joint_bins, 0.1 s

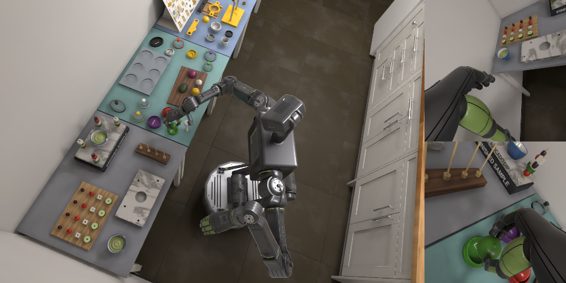R joints 39 48 -44 107 41 -70 35, 514 -230 77, -1 1 -100, 99 17 -1, 37, tips 15 21 124, 24 73 125, 6 73 125, -10 43 56, -22 41 51. L joints 107 93 -55 133 -83 105 -131, 293 369 386, 0 -1 -100, -98 -19 0, 96, tips 15 12 123, 21 -106 124, 4 -106 125, -13 -107 122, -28 -104 102. Torso joints 430. Base. Camera 459 551 1593, -11 -41 -91, -99 -1 12

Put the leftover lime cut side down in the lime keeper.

128 128 128 128 128 128 128 58 128 128 128 128 128 128 128 128 128 128 128 128 128 128 128 128 128 128 128 128 128 128 255 128 128 128 128 128 128 128 128 128 128 128 128 128 128 128 128 128 128 128
